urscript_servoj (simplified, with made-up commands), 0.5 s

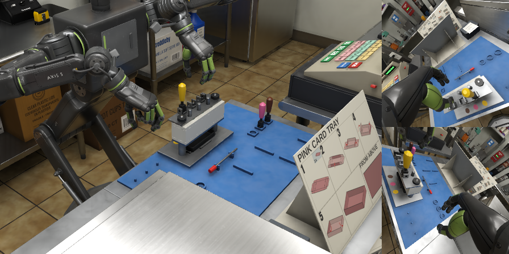R joints 106 74 -89 120 94 -66 15, 430 -250 220, 0 1 -100, 83 56 0, 37, tips 15 21 124, 24 73 125, 6 73 126, -10 40 66, -22 39 59. L joints 114 17 -86 109 81 -97 91, 424 -3 267, -5 4 -100, -100 -5 4, 38, tips 15 -20 125, 24 -73 126, 7 -74 126, -10 -40 66, -22 -39 59. Torso joints 380. Base. Camera 1179 -1021 908, -51 67 -55, 79 61 0
right: servoj([1.8545, 1.2863, -1.5462, 2.0934, 1.6392, -1.1550, 0.2540])
right: rq_move(156)
right: set_thumb([0.015, 0.021, 0.124])
right: set_index([0.024, 0.073, 0.125])
right: set_middle([0.006, 0.073, 0.126])
right: set_ring([-0.010, 0.040, 0.066])
right: set_little([-0.022, 0.039, 0.059])
left: servoj([1.9874, 0.3028, -1.5012, 1.8958, 1.4078, -1.6967, 1.5952])
left: rq_move(154)
left: set_thumb([0.015, -0.020, 0.125])
left: set_index([0.024, -0.073, 0.126])
left: set_middle([0.007, -0.074, 0.126])
left: set_ring([-0.010, -0.040, 0.066])
left: set_little([-0.022, -0.039, 0.059])
set_torso([0.380])
set_base([0.000, 0.000, 0.0000])

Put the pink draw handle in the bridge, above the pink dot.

right: servoj([1.8530, 1.2903, -1.5467, 2.0945, 1.6396, -1.1533, 0.2508])
right: set_thumb([0.015, 0.020, 0.124])
right: set_middle([0.006, 0.074, 0.126])
right: set_little([-0.021, 0.039, 0.059])
left: servoj([1.8827, 0.6205, -1.5787, 1.9769, 1.2616, -1.5358, 1.3750])
left: set_little([-0.021, -0.039, 0.060])
